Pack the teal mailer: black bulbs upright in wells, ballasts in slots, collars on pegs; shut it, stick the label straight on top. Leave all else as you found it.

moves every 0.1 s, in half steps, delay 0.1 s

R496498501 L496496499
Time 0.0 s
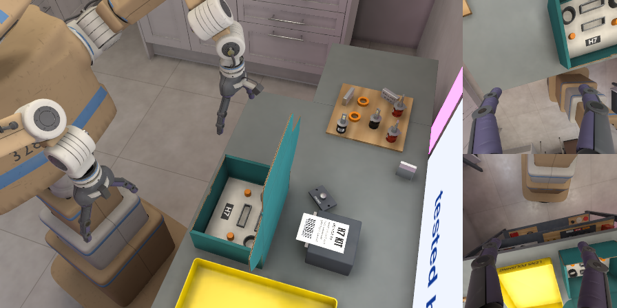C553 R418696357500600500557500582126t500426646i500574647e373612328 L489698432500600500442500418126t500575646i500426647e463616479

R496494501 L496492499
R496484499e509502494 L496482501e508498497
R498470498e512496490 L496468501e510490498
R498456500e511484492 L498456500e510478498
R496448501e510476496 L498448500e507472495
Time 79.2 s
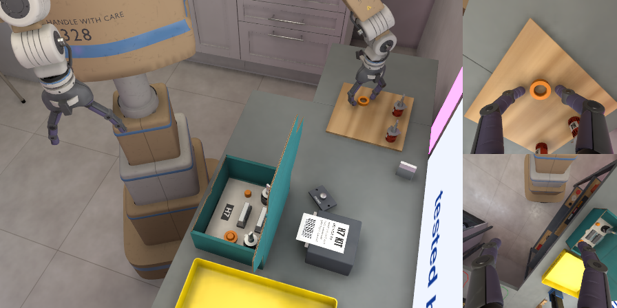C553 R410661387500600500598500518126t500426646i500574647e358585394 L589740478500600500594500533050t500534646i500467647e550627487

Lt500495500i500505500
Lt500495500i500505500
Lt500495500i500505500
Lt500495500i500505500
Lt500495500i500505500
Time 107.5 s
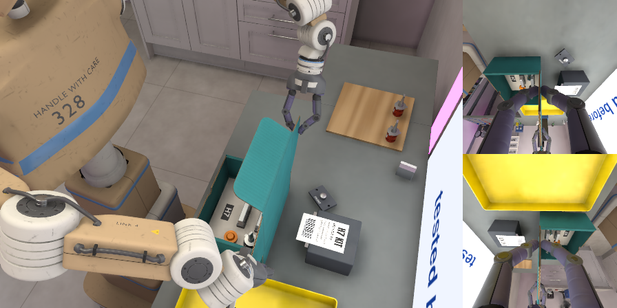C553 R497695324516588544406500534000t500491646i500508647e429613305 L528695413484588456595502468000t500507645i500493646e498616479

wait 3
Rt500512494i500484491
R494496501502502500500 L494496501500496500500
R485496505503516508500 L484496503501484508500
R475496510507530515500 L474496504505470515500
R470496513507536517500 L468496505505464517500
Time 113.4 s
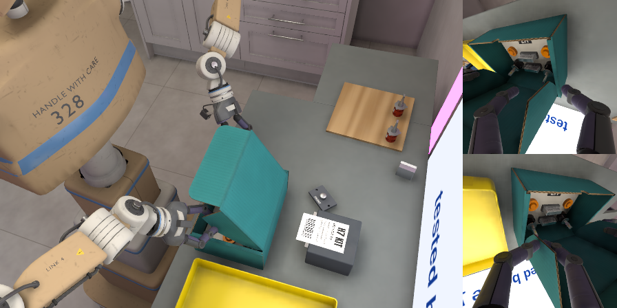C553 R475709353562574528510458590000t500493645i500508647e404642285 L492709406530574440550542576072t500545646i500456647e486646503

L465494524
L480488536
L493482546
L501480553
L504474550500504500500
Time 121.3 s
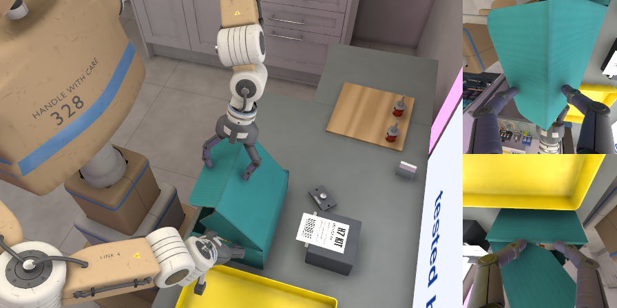C553 R479719346517584551405500532045t500469646i500531646e420632296 L484690379478595477594514468073t500545646i500455646e494609449

L496538503492498477500i500502501
L502538502495498483500
L502540502495500485500t500499500i500502500
L504540501493500485500t500495500i500507500
Rt500499501i500499501 L502530502496500488500t500494500i500510500
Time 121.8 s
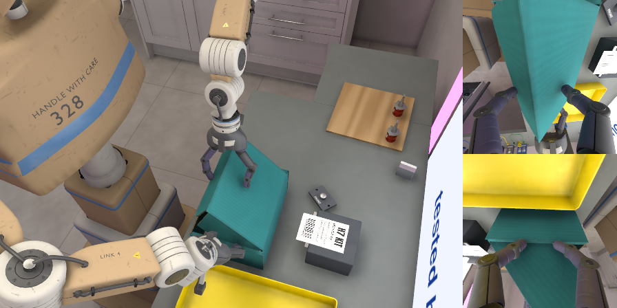C553 R479719346517584551405500532045t500469646i500531646e420632296 L484700379497595470595493468074t500545646i500454647e495614450

L502514502i500510500
Lt500496500i500510500
Lt500498500i500507500
Lt500499500i500504500
L501502504t500501500i500502500
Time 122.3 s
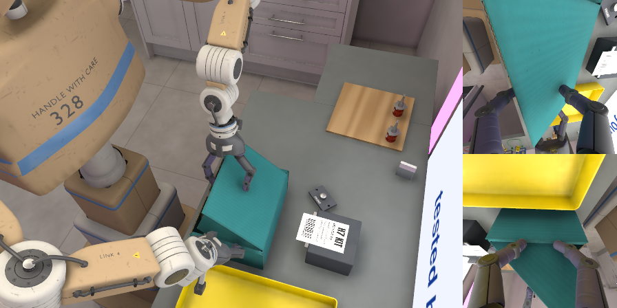C553 R479718346517584551405500532045t500469646i500531647e420632296 L485704379503595468594487469066t500540646i500457647e495617450

Rt500498500 L495514505496500490500
L485532509492500475500t500502500i500502500
L479542510488500464500i500502500
L479544510488500462500
L481532509493498483500
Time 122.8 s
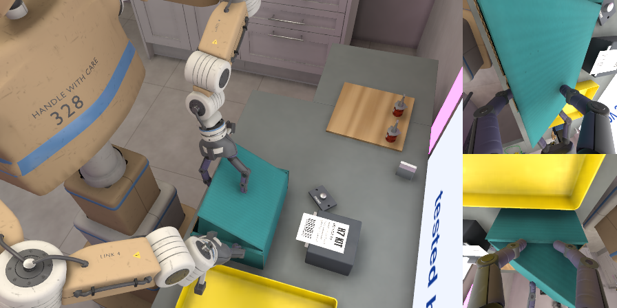C553 R479719346516584551405500531045t500469646i500531646e420632296 L482710380517591463591471469070t500542646i500455647e494621448

L481514509504498513500
L484508511512500533500
L484510511512502538500t500491500i500507500
L483516509512502538500t500488500i500510500e504502512
L485518507512500536500t500498500i500499500e501506504
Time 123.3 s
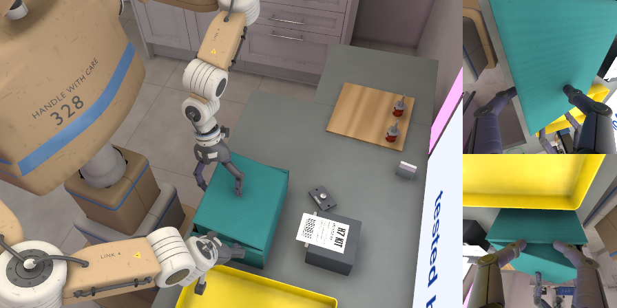C553 R479719346516584551405499531045t500469646i500531646e421632296 L478715382508594466593481469073t500546646i500457647e494625449

Rt500498501e505498505 L488516504508500525500e498514500
L493514505t500504500
hold
L500502502
L500500502
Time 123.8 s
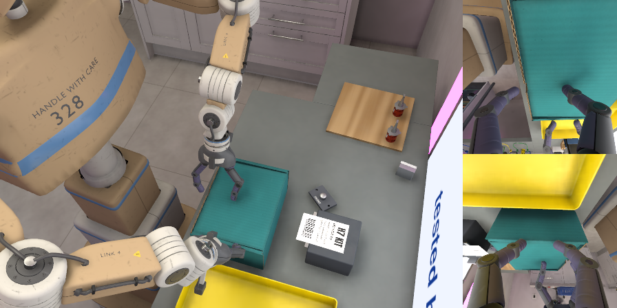C553 R479718346517584551405500531045t500469646i500531647e421631296 L475719383491596472595500468073t500546646i500457647e494627449

Lt500499500
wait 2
L500504502
L498506502
R495504507 L497508505
R493504507 L493508505t500499501
R488504510 L487508508
R480504512 L481508509
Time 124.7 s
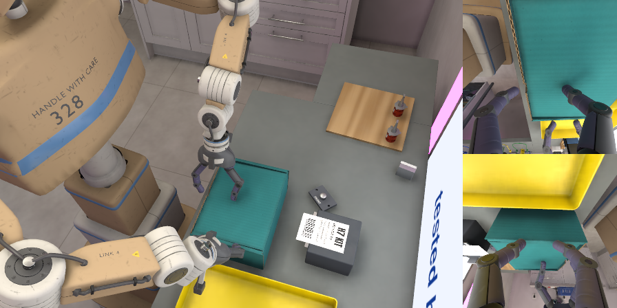C553 R479718346517584551405500532045t500468646i500529647e420631296 L475719383492595471595498469073t500546645i500456647e494627449

R474504514t500501500 L476508512t500496501
R472504515i500504501 L472506513t500493501
R474504514t500504499i500505501 L474506512t500490501
R480504512t500505499i500506501 L479506508t500489501
R485504509i500507501 L485506505t500488500
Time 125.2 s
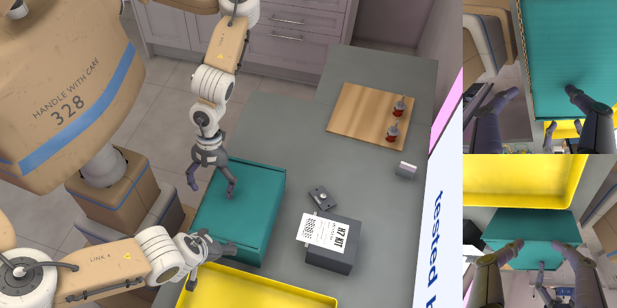C553 R474719348518584551405501532044t500466647i500527646e418631293 L470720384493595471595497469078t500551646i500456647e494628449

Rt500504500 L488506504t500487500
R493502505t500503500i500507502 Lt500488500
Rt500503500i500508502 Lt500488500
Lt500488500
Lt500488500
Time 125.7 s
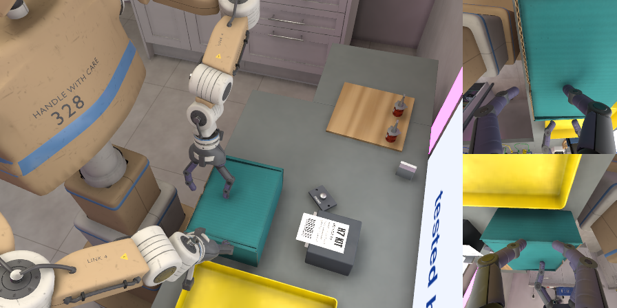C553 R473719349517584551405500532042t500470646i500529646e417631292 L469720384493595471595498469073t500546646i500456647e494628449

Rt500506500i500499501 L491508506
R491502508i500496501 L487508506t500489500
R485502509i500496500 L481508509
R483502509t500505500i500495500 L479508510
R482502511t500504499i500496499 L479508510t500491499
R484502511t500509497i500489497 L481506509
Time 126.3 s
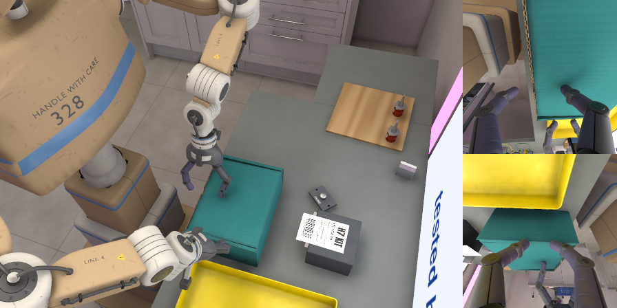C553 R471719349517584551405500532033t500474646i500523646e416631291 L467720385493595471595497469070t500543646i500456647e494629449

R487502508t500514496i500483494 L485506509
Rt500513496i500484494 Lt500494500
R496496503t500495502i500507503 L495502507t500495500
R495480497i500513505 L495484507t500496500
R495472493t500491503 L497470505
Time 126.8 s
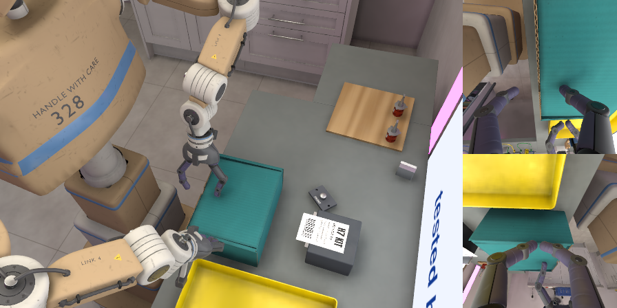C553 R469719350517584551405500532005t500487643i500508642e415632291 L465720386492595471595498468068t500541646i500456647e494629449

R495480495 Lt500504501
Lt500507500
hold
R498496502 L498496502
R498494500 L496492503
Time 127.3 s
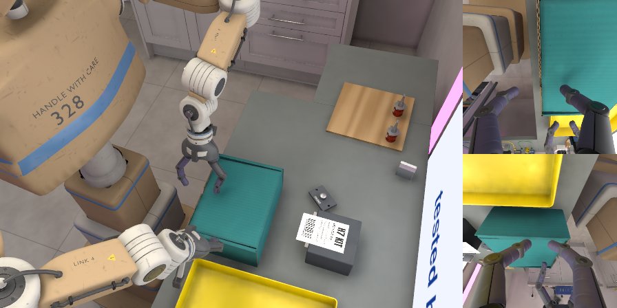C553 R469716349517584551405500532027t500478646i500521646e414629289 L465716386491596472595500469070t500543646i500456647e494627449

R497488496498500500500 L496482501
R497476492 L498466500
R498466490498506502500 L505454505
R513466496500530510500 L530456519
R531474503501554520500 L557466535498500500500
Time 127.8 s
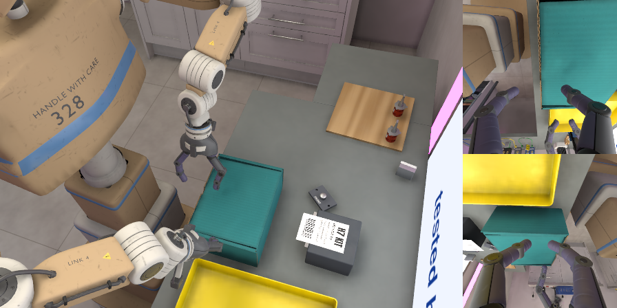C553 R468711347517585550406499533027t500478646i500521646e413626288 L465710386491596472595500469071t500544646i500456647e495622450

R540484510502566526500 L577476548496502503500
R545492515504568526500 L580484552494502503500
R547494514508570523500 L573488547
R545496513512570522500 L560490541496500501500
R545496513515570520500 L541492528
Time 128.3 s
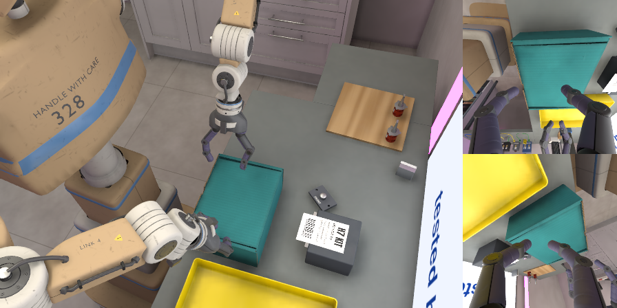C553 R480708349525588541442480579027t500478646i500521646e418628293 L484704397489594469595500468071t500544646i500456647e498618469

R545496515519570517500 L527494518
R547498514521570515500e518518525 L516494512
R547500514522570512500 L509494507
R549500514524570510500 L505496505
R547502516525568506500
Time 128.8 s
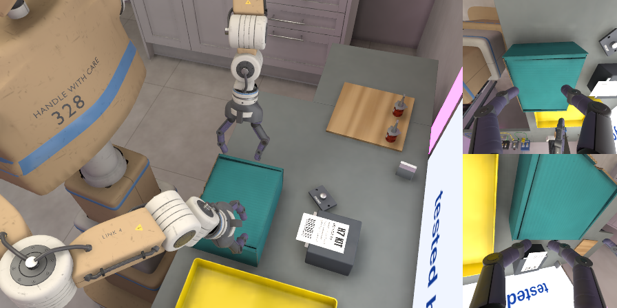C553 R493708352536586537505459591027t500478646i500521646e423633299 L492703402489594468595500468071t500544646i500456647e498617475

R548504518525568502500 L498498500
R548506518526570500500 L498498500
R550506518526570496500
R550508518525570492500
R548512520525570490500e508542545
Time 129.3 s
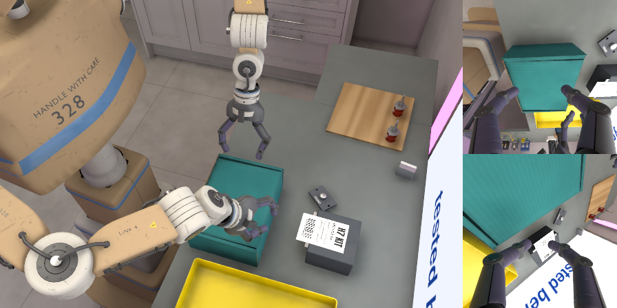C553 R508710357555579528556441558027t500478646i500521646e425643306 L492703402489594468595500468071t500544646i500456647e498617476

R546512519520566487500
R539508518516556485500
R529504513512544488500
R518500509509532490500
R511498504505522491500
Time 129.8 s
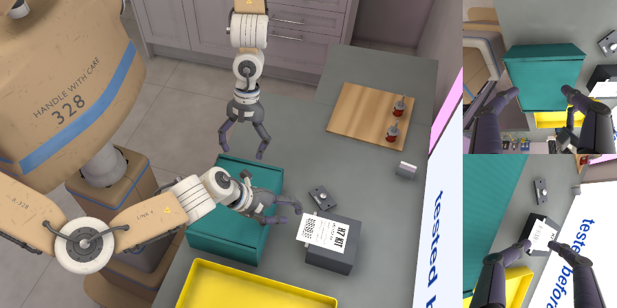C553 R520713361571570506569429510027t500478646i500521646e427653319 L492703403489594468595500468071t500544646i500456647e498617476

R507498503503512493500
R502498502502506498500
R498498500500504498500
hold
hold
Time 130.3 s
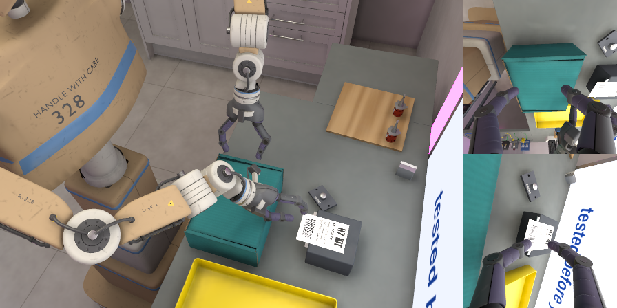C553 R523713361574567499567426499027t500478646i500521646e427655323 L492703403489594468595500468071t500544646i500456647e498617476

R498496498500500500500
hold
L498496498
L497496494
L495496495
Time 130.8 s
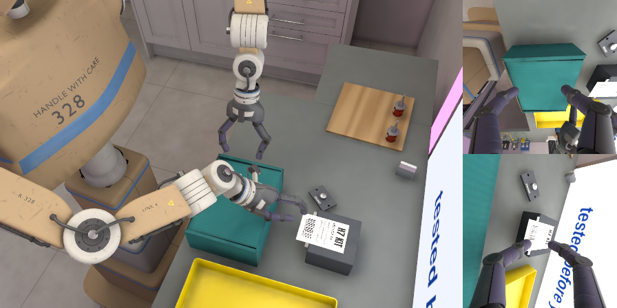C553 R523713361574567499567426499027t500478646i500521646e427655323 L492703403489594468595500468071t500544646i500456647e498617476

hold
hold
hold
R501512496501494504500
R507528493502490510500
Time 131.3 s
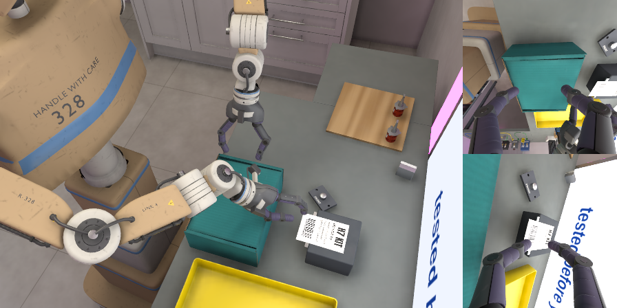C553 R523713361574567499567426500027t500478646i500521646e427655323 L492703402489594468595500468071t500544646i500456647e498617475

R509532492500490510500
R505528495499492506500
R502526498501496504500
R500522498
R502518498
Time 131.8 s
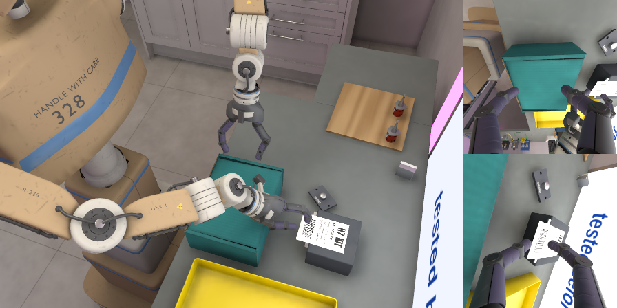C553 R525722360569572504572431504027t500478646i500521646e429655328 L492703402489594468595500468071t500544646i500456647e498617475

R505514495
R507510495
R509504494
R506498497
R501496496
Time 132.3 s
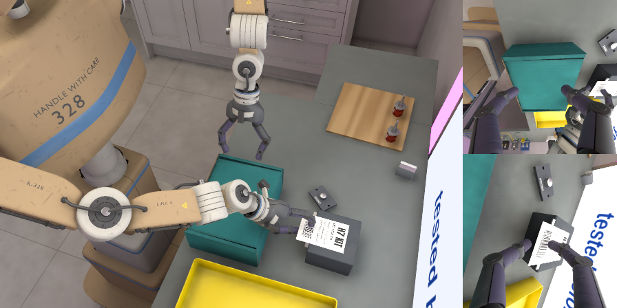C553 R528726359569572504572431504027t500478646i500521646e430655334 L492703402489594468595500468071t500544646i500456647e498617475

hold
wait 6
Rt500504500i500496500
hold
Rt500504500i500496500
Rt500504500i500495500
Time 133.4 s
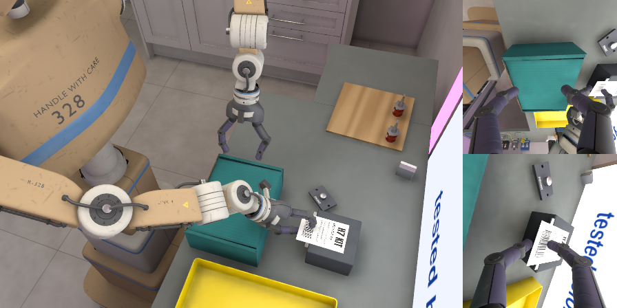C553 R529726359569572504572431504022t500481646i500519646e430655335 L492703402489594468595500468071t500544646i500456647e498617475

Rt500504500
Rt500504500i500495500
Rt500504500i500495500
Rt500504500i500495500
Rt500504500i500499500
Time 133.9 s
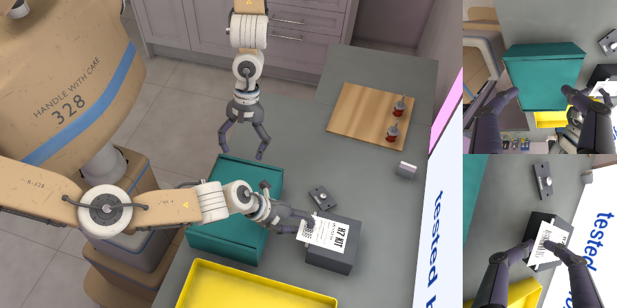C553 R529726359569572504572431504010t500486646i500513647e430655335 L492703402489594468595500468071t500544646i500456647e498617475

Rt500505500i500500499
R496496499t500501500i500497499
Rt500504498i500490496
Rt500505497i500487495
Rt500505498i500490497
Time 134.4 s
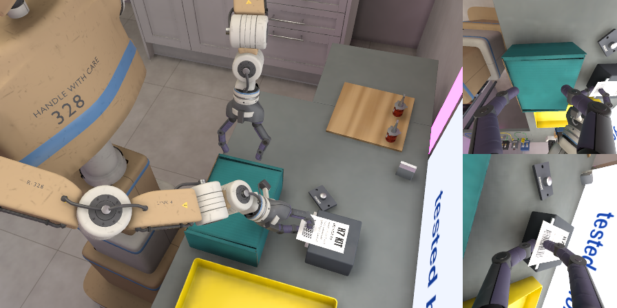C553 R528726359569572504572431504008t500488646i500513647e430655335 L492703402489594468595500468071t500544646i500456647e498617475

hold
Ri500491497
hold
Ri500490496
Rt500504498i500489496
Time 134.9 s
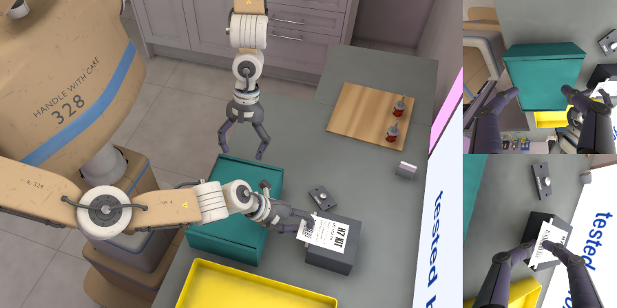C553 R529725359570572504571430504004t500491645i500511647e430655334 L492703402489594468595500468071t500544646i500456647e498617475

R496494499i500488495 L500498500t500488500i500512500
R495482497t500505498i500487495 L506496499
R497472496t500505498i500487494 L510496498498500500500t500488500i500512500
R497468496t500506497i500489495 L510496498t500488500i500512500
R500462498t500508496i500489495 L504498499t500489500i500512500
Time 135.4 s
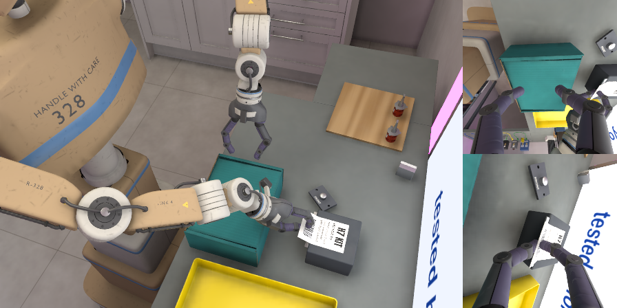C553 R529723359569572504572430504000t500493644i500506645e431654333 L494703402489594467595500468049t500533646i500467647e498617475

R503458495t500507497e513474496 Lt500499500i500503499
R507452495 Lt500494498i500511497
R510448496t500507497 L498496500t500498500i500503500
R510442496 Lt500491498i500511497
R507436495 Lt500499501i500500501
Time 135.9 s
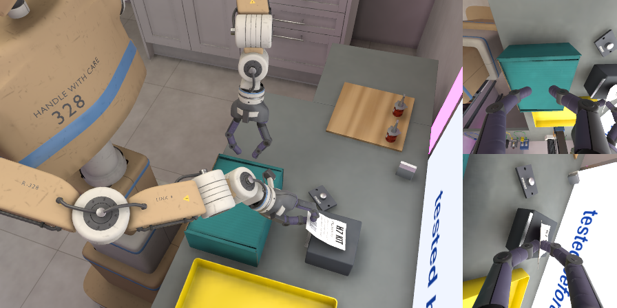C553 R532712358569572504572430504000t500494644i500506645e433648330 L495703402489594467595500468025t500522645i500480645e498617476

R488436500502486498500 Lt500497500i500506499
R453444510505460495500 Lt500503501i500496502
R428458518509440494500 Lt500501501
R420474519512432496500 Li500496501
R423484523513428496500e470490440
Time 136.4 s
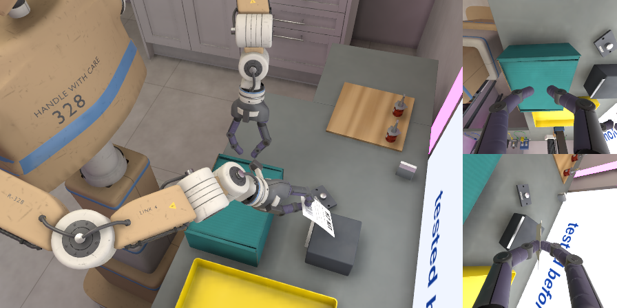C553 R525698360568569523567428519000t500494644i500506645e429645315 L495703402489594467595500468022t500520646i500481646e498617476

R425490527514426498500e484482462
R425494527514424500500e500478486
R424498529514424502500e516472510 L498498500e501494492
R418498532514426502500
R418500532515434504500
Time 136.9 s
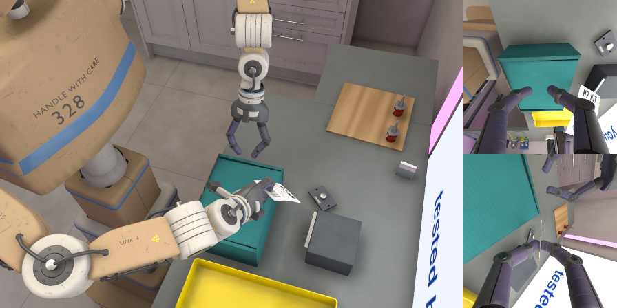C553 R505695368537563568542423548000t500494644i500506645e425641306 L495703402489594467595500468024t500520646i500480646e498617476

R428500528511446504500
R447498521507460503500
R464496514505474503500
R475496508502484502500i500490496
R483498505502490502500
